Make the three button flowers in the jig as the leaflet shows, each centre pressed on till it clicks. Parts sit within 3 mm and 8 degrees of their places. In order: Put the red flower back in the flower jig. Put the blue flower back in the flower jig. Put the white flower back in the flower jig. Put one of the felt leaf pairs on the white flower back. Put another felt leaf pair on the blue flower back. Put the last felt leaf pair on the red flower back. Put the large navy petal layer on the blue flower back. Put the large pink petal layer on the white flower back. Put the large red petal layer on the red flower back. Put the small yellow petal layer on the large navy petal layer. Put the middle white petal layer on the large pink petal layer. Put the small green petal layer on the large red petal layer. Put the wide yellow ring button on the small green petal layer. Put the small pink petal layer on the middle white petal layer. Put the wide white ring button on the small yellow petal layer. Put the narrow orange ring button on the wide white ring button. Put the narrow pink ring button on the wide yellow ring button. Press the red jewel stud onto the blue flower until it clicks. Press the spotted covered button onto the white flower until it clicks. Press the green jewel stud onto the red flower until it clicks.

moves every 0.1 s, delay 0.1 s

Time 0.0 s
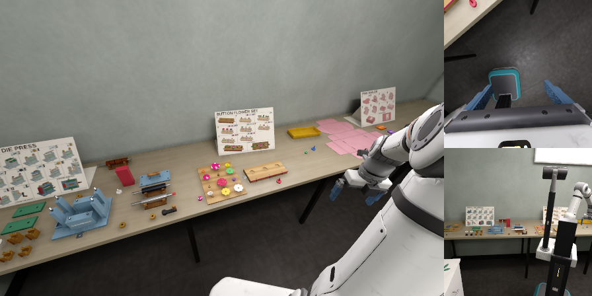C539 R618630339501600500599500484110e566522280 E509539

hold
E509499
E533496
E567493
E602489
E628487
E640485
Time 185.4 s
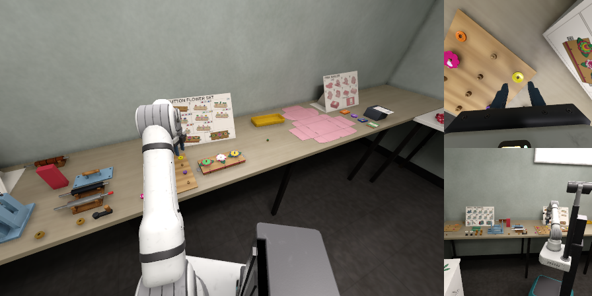C539 R441658433501600500539500592041e457560351 E418539

R500500500500500501500
R501500500
hold
R500506500
R500517500
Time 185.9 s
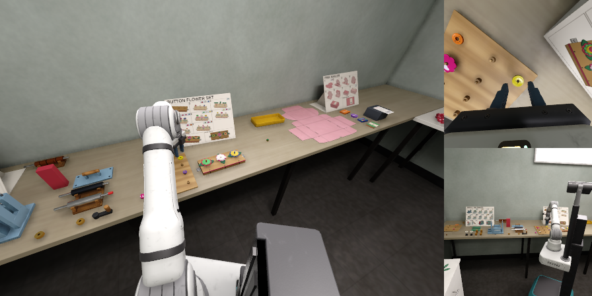C539 R441659433500600500539500592041e458561351 E418539

R500523500
R500519500
R500510499
hold
R500501500
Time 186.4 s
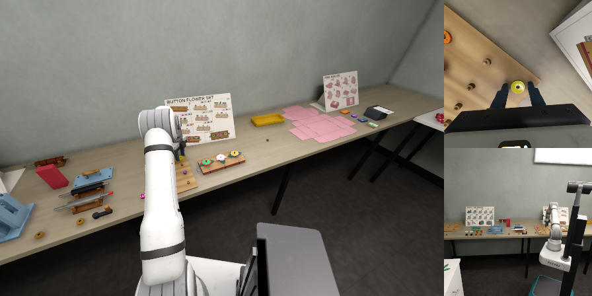C539 R441667433500600500539500592041e457564353 E418539

hold
R500500500500500500483
hold
hold
hold
hold
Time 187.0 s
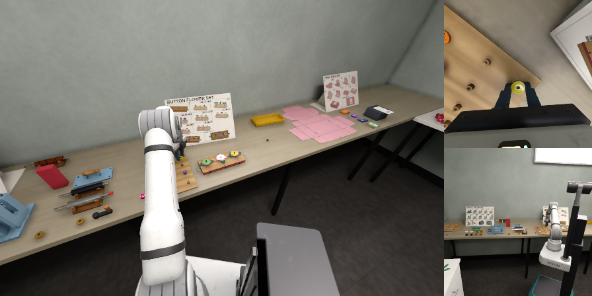C539 R441667433500600500539500592028e457564353 E418539

hold
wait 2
R501485500500498500500
R504470499500496500500
R518458494500491500500
R535459487500485500500
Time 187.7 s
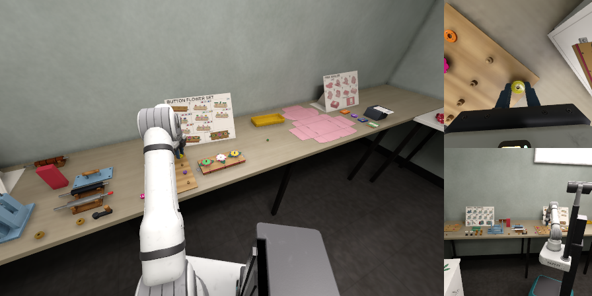C539 R442659433500600500536500593028e459559350 E418539

R552471481500483500500
R562486477500484500500
R565498476499485500500
R562503477499486500500
R546510483500487500500
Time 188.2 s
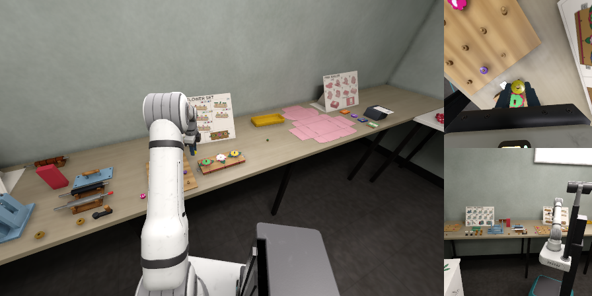C539 R470650422499600500509500600028e474546341 E418539

R528517490500489499500
R512514496500493499500
hold
hold
hold
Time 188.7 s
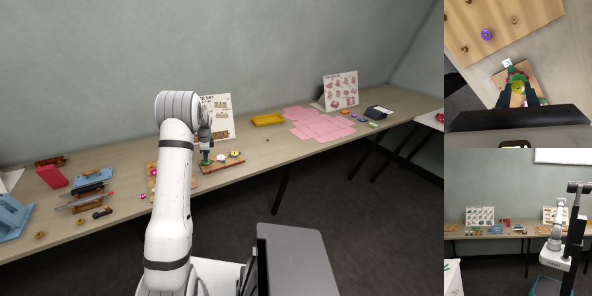C539 R481655419500600500496500600028e477546341 E418539

hold
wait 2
R500502500
R500504500
R500506500
R500506500
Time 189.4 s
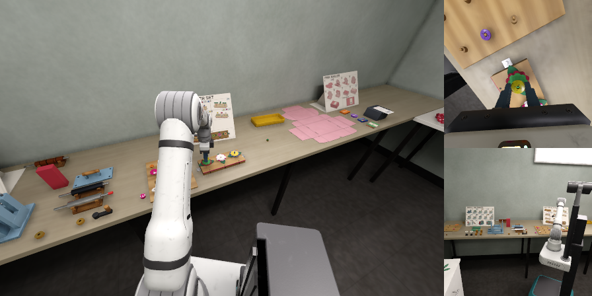C539 R481656419500600500496500600028e477547341 E418539

R500506500
R500506500
R500506500
R500506500
R500505500
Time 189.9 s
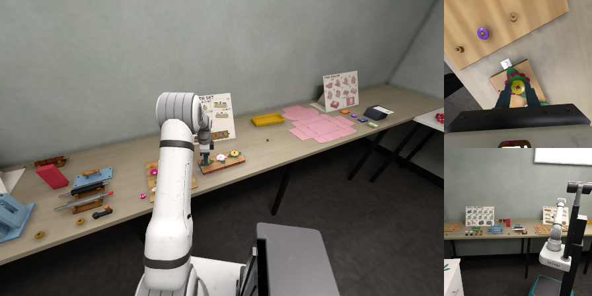C539 R481659419500600500496500600028e477548342 E418539

R500503500
R500501500500500500511
hold
hold
hold
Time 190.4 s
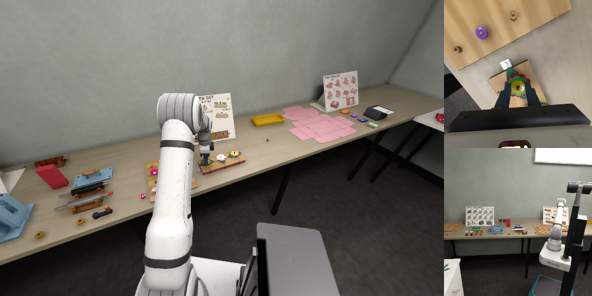C539 R481660419500600500496500600039e477548343 E418539

hold
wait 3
R499487500500501500500
R495474499500502500513
R477472495500505500500
R456482490500508500500
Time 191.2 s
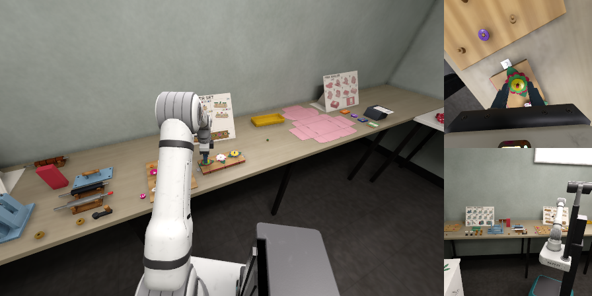C539 R479654419500600500498500600043e475545339 E418539

R440492486500510500500
R435497485500510500500
R434499484500510500500
R433500485499510500500
R433500485500510500500
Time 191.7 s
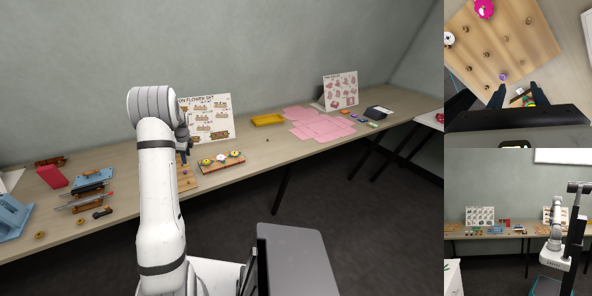C539 R449650411500600500515500599052e461541334 E418539

R434501485500510500500
R435503485500510500500
R439505486500510501500
R455512490500509501500
R473517494500507501500
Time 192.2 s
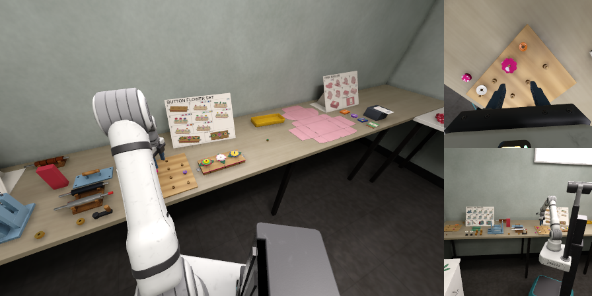C539 R416652404500600500532499595052e446544332 E418539

R489514498
hold
R500500499
hold
hold
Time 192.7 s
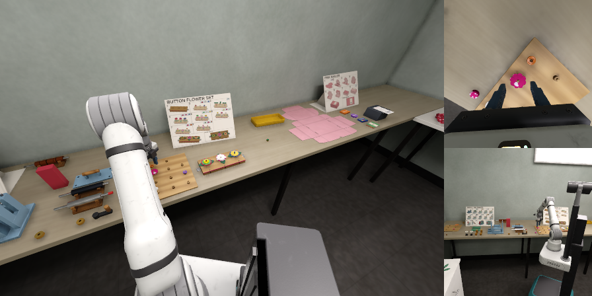C539 R412656403500600500536500593052e444545333 E418539

R500511500
R501522500
R501523500
R501515500
R500506499500500500500
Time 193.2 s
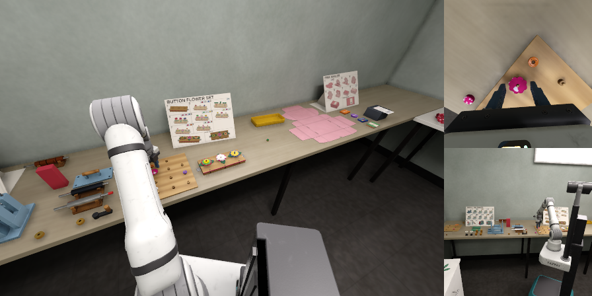C539 R412664403500600500536500593052e443548336 E418539

hold
hold
R500500500500500500483
hold
hold
R500499500
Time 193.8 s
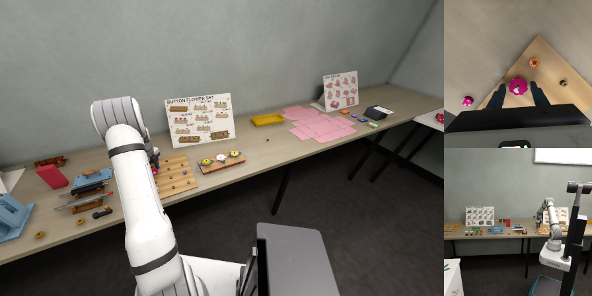C539 R412665403500600500536500593043e443549336 E418539

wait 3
R500500500500500500495
hold
hold
R501487500
R504473501
R518464505
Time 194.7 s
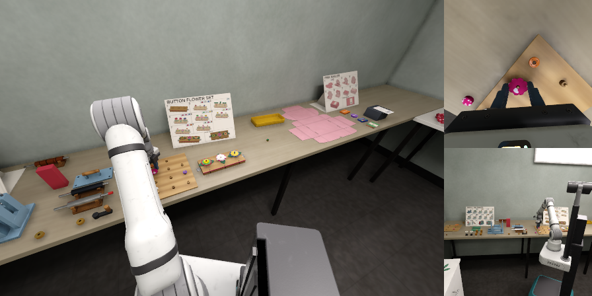C539 R412661403500600500536500593040e444546334 E418539

R535467510
R551479515
R559491517
R563500517
R564500518
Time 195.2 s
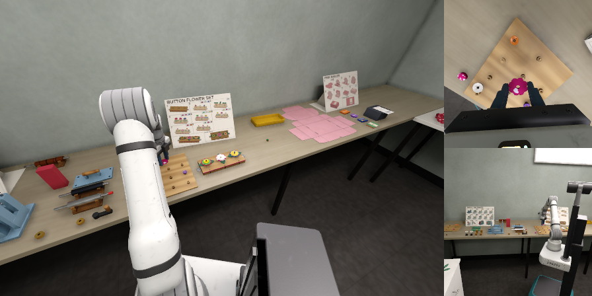C539 R434650409499600500536500593040e457542334 E418539

R564500517
R564500518
R564501518
R564500518
R564500517
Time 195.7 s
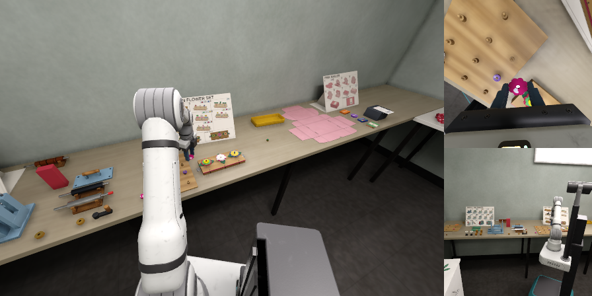C539 R466651418500600500536500593040e472545339 E418539

R563500517
R562503518
R557507516
R542514511
R524517506
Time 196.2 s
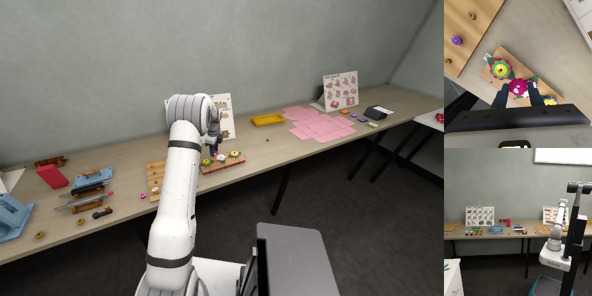C539 R497652427500600500536500593040e485552345 E418539

R509513503
hold
R500500500
hold
hold
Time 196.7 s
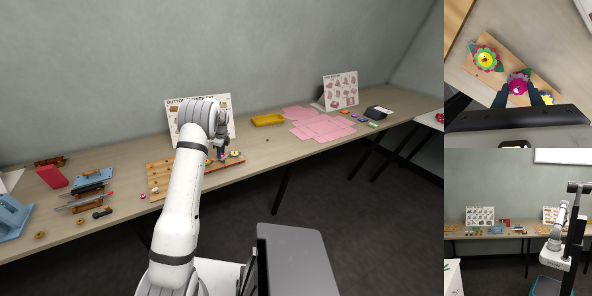C539 R501656428500600500536500593040e487554347 E418539

R500501500
R500503500
R500505500
R500506500
R500506500
R500506500
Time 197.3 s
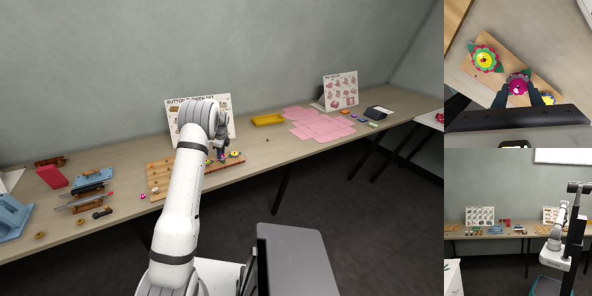C539 R501659428500600500536500593040e487555348 E418539

R500504500
R500502500500500500510
hold
hold
hold
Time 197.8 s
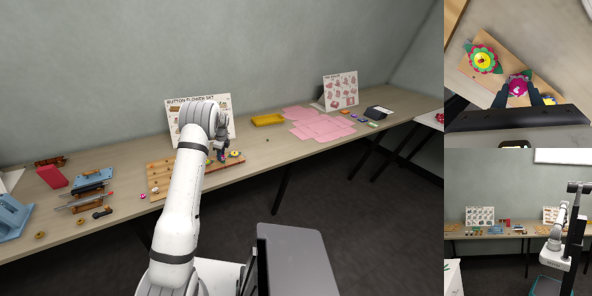C539 R501660428500600500536500593047e487556348 E418539

hold
hold
R499486500500501500500
R496474498500502500491
R479473488500505500500
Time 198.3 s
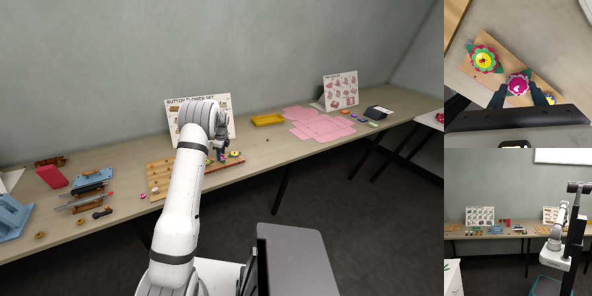C539 R500655428500600500538500593048e487554346 E418539

R461483476499507500500
R447491469497508498500
R444496465495509496500
R443500464494509494500
R443500464494509494500
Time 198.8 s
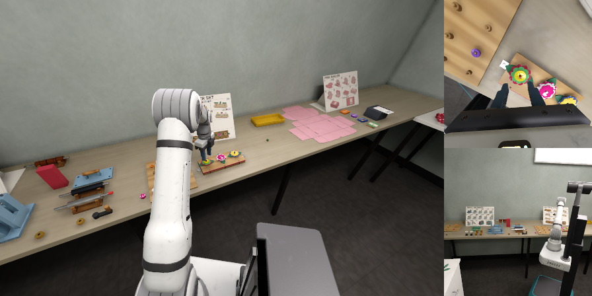C539 R476651413505600495550502586041e474543337 E418539

R443499464494508494500
R444499464494509494500
R443500464494509494500
R443499464494509494500
R443499465494508493500
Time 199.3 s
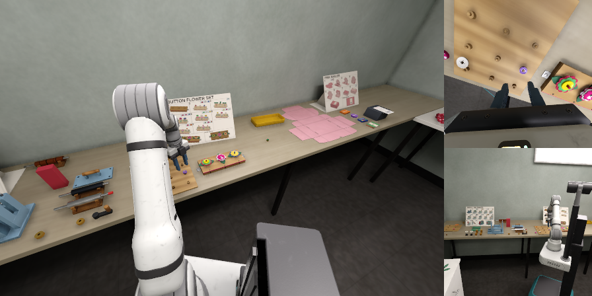C539 R447650394514598484564503577041e458539331 E418539

R444500465495508493500
R445505466495508493500
R449511468495508494500
R464518478497507496500
R480521488499506498500
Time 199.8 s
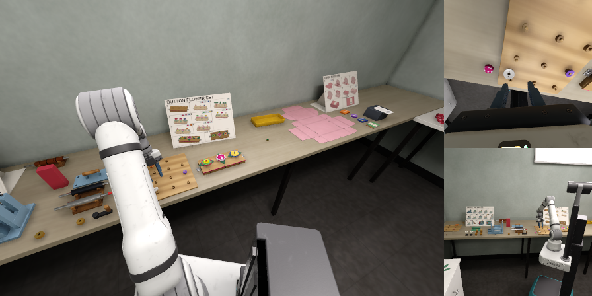C539 R422654378523594475574501568041e443542328 E418539

R494514496500504499500
R498506499
hold
hold
hold
hold
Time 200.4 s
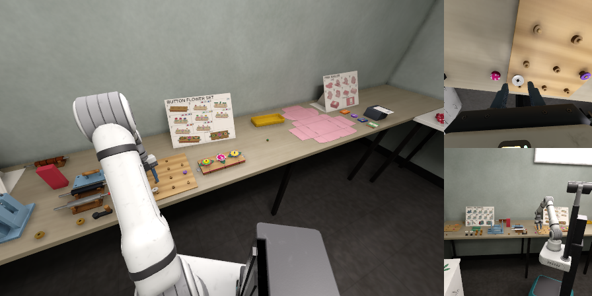C539 R420658377523594474576500565041e441544330 E418539

R503511497500501500500
R505521494499502499500
R505522494
R503514496
R502506498
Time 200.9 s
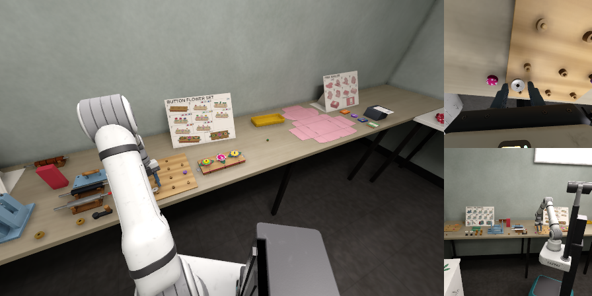C539 R422665375523593472577500564041e440546332 E418539

hold
hold
R500500500500500500483
hold
hold
hold
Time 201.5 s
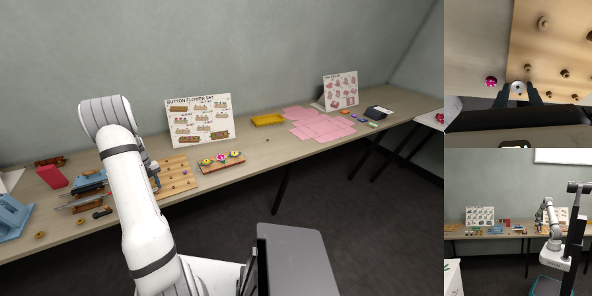C539 R422666375523593472577500564028e440547332 E418539

hold
hold
R500500500500500500495
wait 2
R500487500500501500500
R502473502501502500500
R513461509504506500500
R527461517506509501500
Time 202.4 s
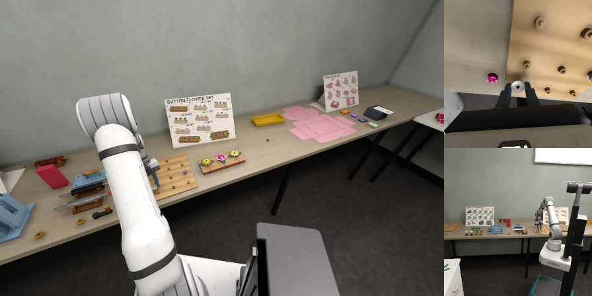C539 R422659376522594473578499562028e443542329 E418539

R541473526507510502500
R550488531507510502500
R555499534507509502500
R556500535507509503500
R556499535508509503500
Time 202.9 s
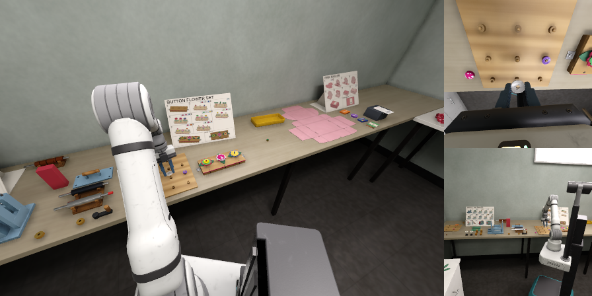C539 R445650390515597481588496548028e459538329 E418539

R556499535508510503500
R555500534507509503500
R555500535507509503500
R555500535507509503500
R556499535507509503500
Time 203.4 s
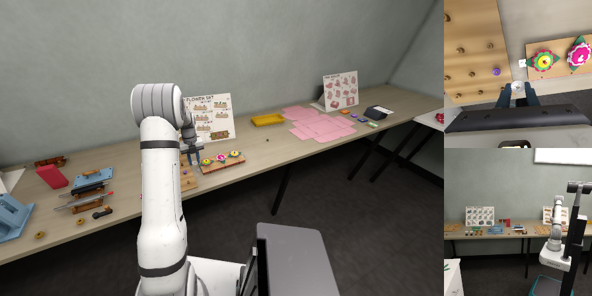C539 R473650408506599491595497532028e473541335 E418539

R556500535506510504500
R556500535506510504500
R555500534504509502500
R556499533502509500500
R555502532501509500500
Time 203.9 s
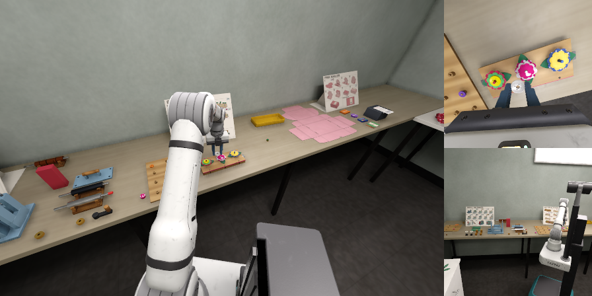C539 R502649425500600499599500516028e488552345 E418539

R551507530501509500500
R537513522500508500500
R521517513500507499500
R508513505
hold
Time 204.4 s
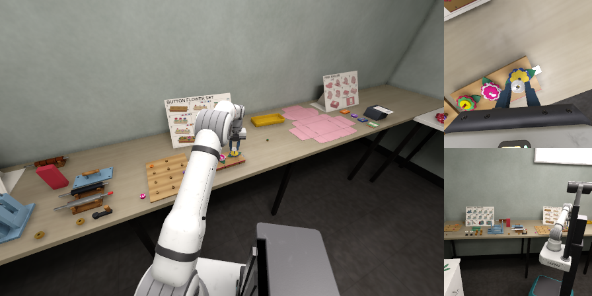C539 R521655436500600499600500502028e497565352 E418539

hold
hold
hold
R499501500
R499503500
R500505500
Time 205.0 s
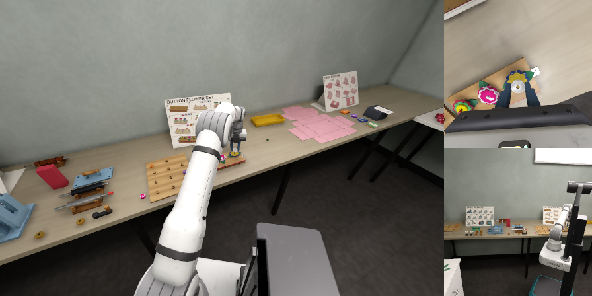C539 R521655436500600500600500502028e497565352 E418539

R500506500
R500506500
R500506500
R500506500
R500506500
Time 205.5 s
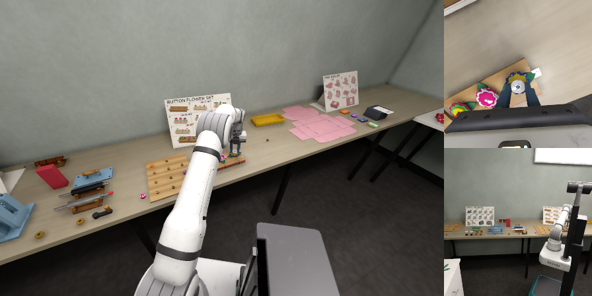C539 R521658436500600500600500502028e497567353 E418539

R500505500
R500504500
R500502500500500500511
hold
hold
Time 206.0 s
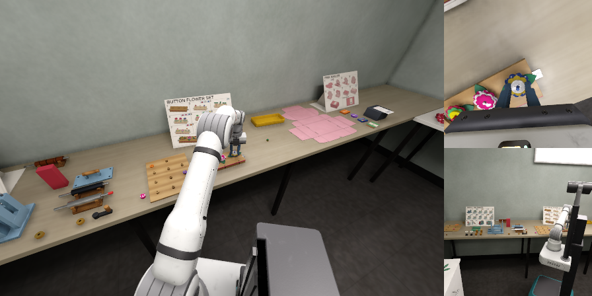C539 R521660437500600500600500502032e497567354 E418539

hold
hold
hold
R499487500
R496476499500500500493
R479472496
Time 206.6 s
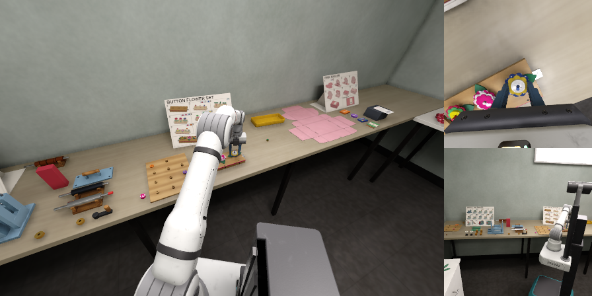C539 R521657436500600500600500502039e497565352 E418539

R459480493
R443490491
R438496489
R436499488
R435499488
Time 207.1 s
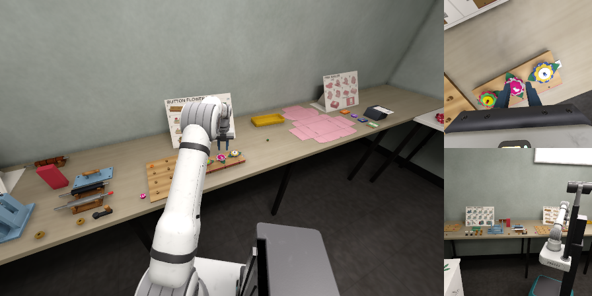C539 R497650432500600500600500502032e483554347 E418539

R435500489
R435500489
R435500489
R435499488500499501500
R436500488
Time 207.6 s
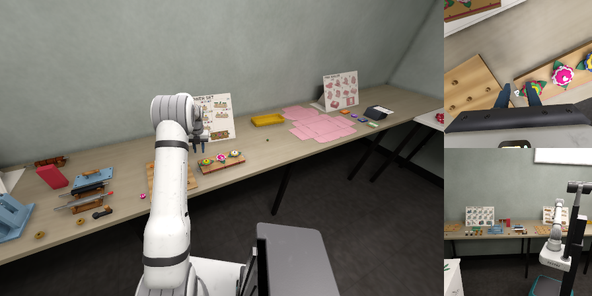C539 R464650426500600500600500502032e468549343 E418539

R436500488
R435500489
R435499489
R435500489500500500500
R436501489
